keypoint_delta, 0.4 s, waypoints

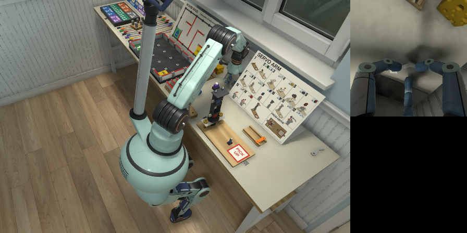R 366 961 1139, -1 100 2, 85 0 52, 32, tips 0 -24 133, 21 12 133, -21 12 133. Base. Camera 1734, 1 75 66, 100 -2 0

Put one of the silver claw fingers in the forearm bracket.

R498523505500500500500500500t500500500i499500500m501500500 B500500500
